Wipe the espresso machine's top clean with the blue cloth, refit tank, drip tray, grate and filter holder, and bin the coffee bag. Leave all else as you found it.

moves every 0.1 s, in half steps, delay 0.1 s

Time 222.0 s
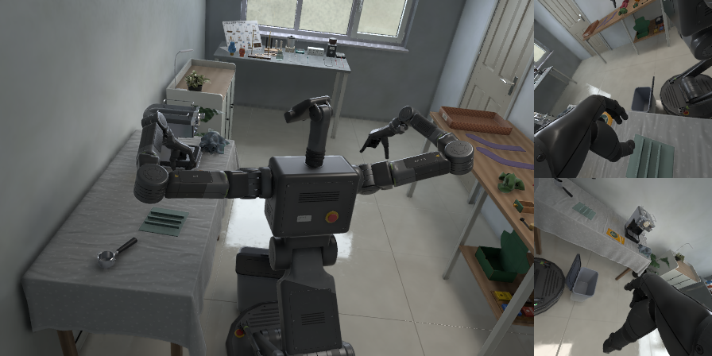C532 R635696641502600500408502539069t515488623i515601625m506543574r490540566l479539559e684653563 L431710588496599489416490447032t516476624i524428625m506428625r490460565l479461559e426672510

L446562454485534506500t499504500m500499500r500500501
L447562452484534505500t499507501m500497501l500500501
L449562453484534505500
L448562455484536505500
L448562455484536505500
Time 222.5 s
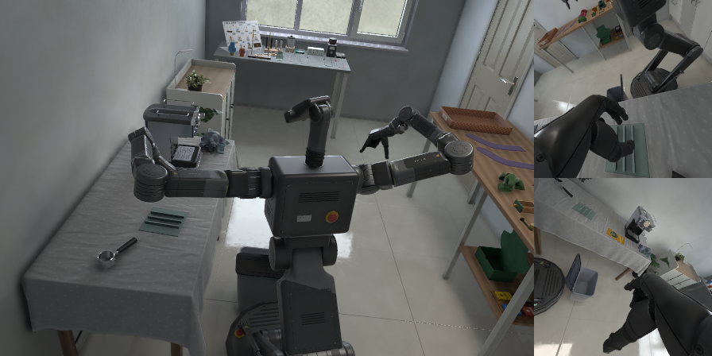C532 R635696641502600500408501539069t515488623i515601625m506543574r490540566l479539559e684653563 L416727574487597478404482478037t515479624i524427625m506427625r490460566l478461560e425673512

L449562453485534506500
L449560453485534506500
L449560453484534505500
L449562453484534505500
L449562453485534506500
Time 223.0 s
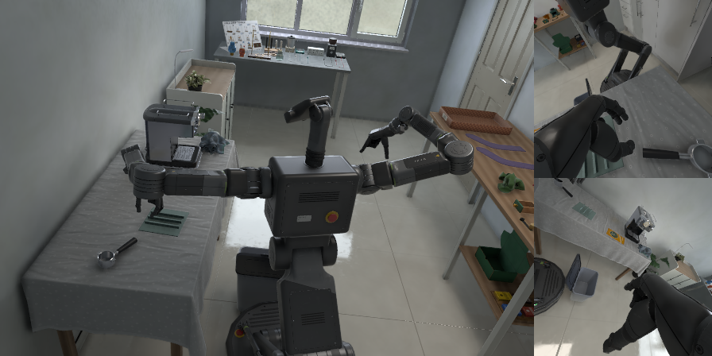C532 R635696641502600500408502539069t515488623i515601625m506543574r490540566l479539559e684653563 L402744560475592470403478512037t515479624i524427625m506427625r490460566l478461560e423675517

L447562452485536506500
L449562453485534506500
L457552460488528504500
L467540467490522503500
L481522483495512502500
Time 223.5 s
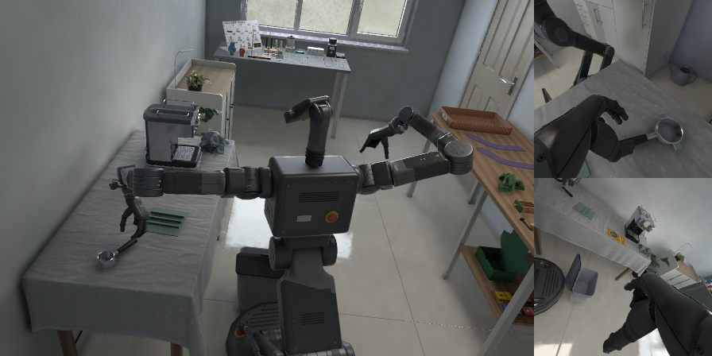C532 R635696641502600500408502539069t515488623i515601625m506543574r490540566l479539559e684653563 L389759548463587468412477541037t515479624i524427625m506427625r490460566l478461560e421677520

L492508493497506501500
L498502499
hold
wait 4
L502496501
hold
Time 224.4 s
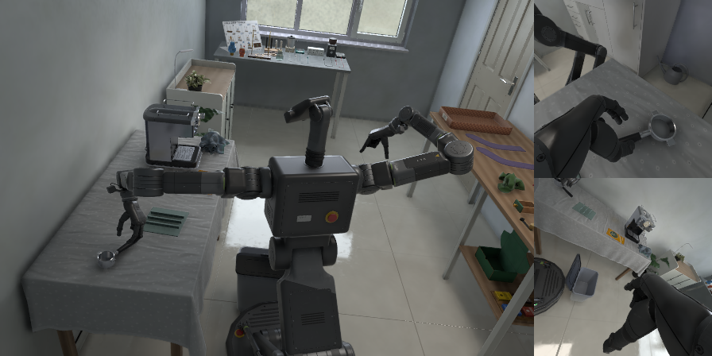C532 R635696641502600500408502539069t515488623i515601625m506543574r490540566l479539559e684653563 L388761546462587469413477543037t515479624i524427625m506427625r490460566l478461560e421678521

hold
L501498503
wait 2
L496518507
L489536513500502500500
L489546513500504500500
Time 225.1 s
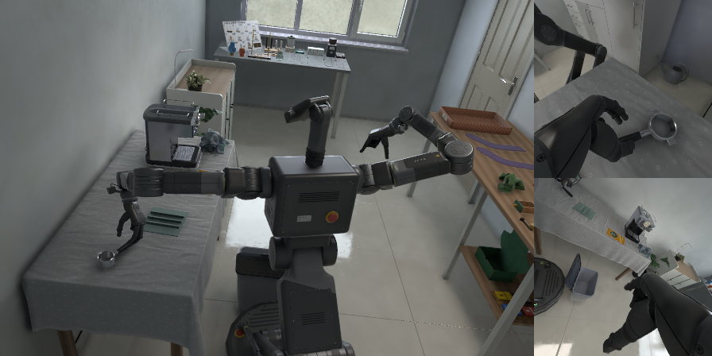C532 R635696641502600500408502539069t515488623i515601625m506543574r490540566l479539559e684653563 L387764547462587469413478544037t515479624i524427625m506427625r490460566l478461560e420680523

L490542511
L496534507
L499526502
L502524501
L501522503
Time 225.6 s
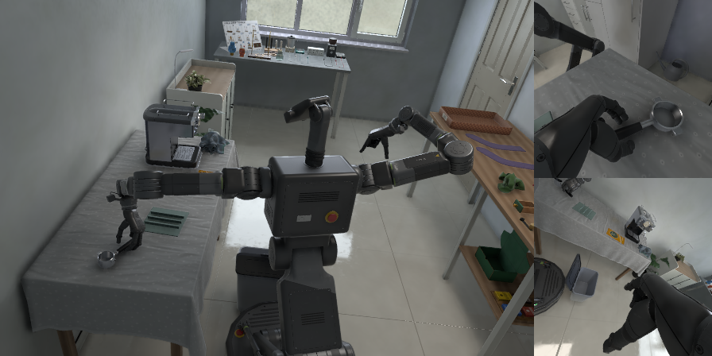C532 R635696641502600500408502539069t515488623i515601625m506543574r490540566l479539559e684653563 L385774548461587469414477545037t515479624i524427625m506427625r490460566l478461560e419685527

L501512503
hold
L497506503m500497501
Lm500497502
Lm499496502
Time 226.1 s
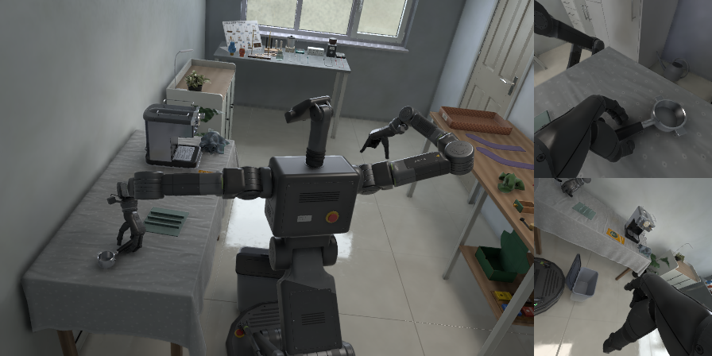C532 R635696641502600500408501539069t515488623i515601625m506543574r490540566l479539559e684653564 L386775548462587469413478545037t515480624i524427625m507429624r490460566l478461560e419686527

Lt500497500i500501500m499499502
Lt500495500i500504500m499502501
Lt500495500m500503501
L499506504499500502500t500496500i500504500m500503501
Lt500496500i500504500m500502501
Lt500496500i500504500m500502502
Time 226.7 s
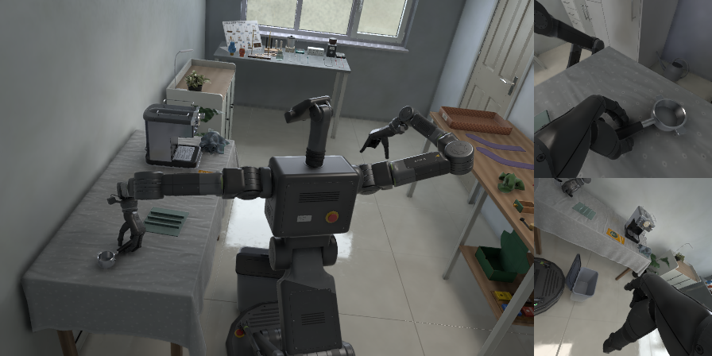C532 R635696641502600500408501539069t515488623i515601625m506543574r490540566l479539559e684653564 L386775548461587469414478545025t515473624i524433625m507434624r490460566l478461560e419686528

Lt500496500i500504500m500502502
Lt500501500i500504500m500502502
Lt500501500i500504500m500498501
Li500504500
Li500505500
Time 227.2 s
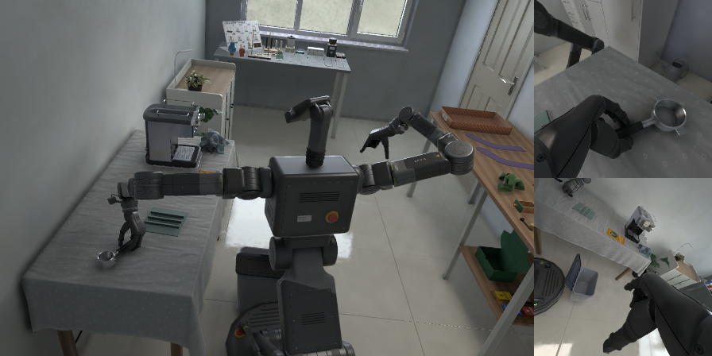C532 R635696641502600500408501539069t515488623i515601625m506543574r490540566l479539559e684653563 L386775548461587469414478545020t515473625i524438625m507437624r490460566l478461560e419686528

Lt501492498i499502499m499502500
Lt502475492i498510496m499510497r500500498l500500498
Lt505460482i497517492m499516493r500500497l501500497
L499500502t505457478i497521491m499518492r500500497
L499500502i496522490m499518491r500500497l501499497
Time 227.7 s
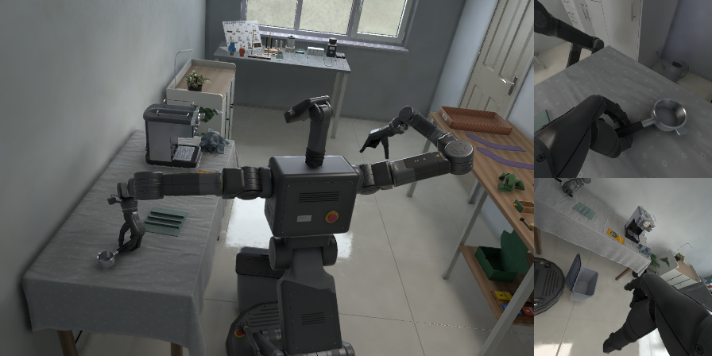C532 R635696641502600500408502539069t515488623i515601625m506543574r490540566l479539559e684653563 L385775549461587469414477545015t515470624i524440625m507439624r490460563l479461557e419686528

Lr500500497
Lm497519491r500500497l500500498
Lt507458478r500500497l500500498
hold
Lm504516492r500499497l500499498
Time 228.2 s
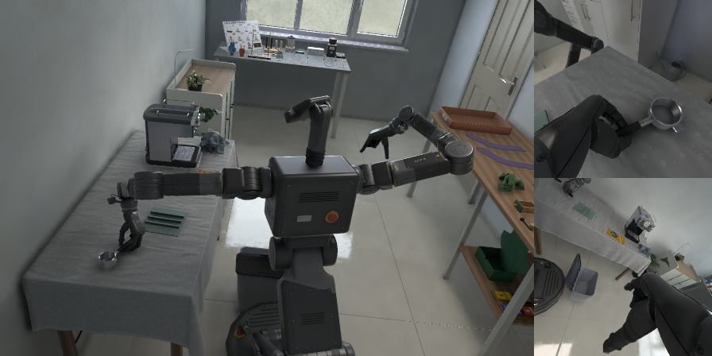C532 R635696641502600500408502539069t515488623i515601625m506543574r490540566l479539559e684653563 L385775548461586469414477545014t514470624i516440624m500442623r490460559l479460554e419686527

hold
Lt505457477i504523490l500499498
Lr499499499
hold
Lt502457477i502522490r499499499l500499499
hold
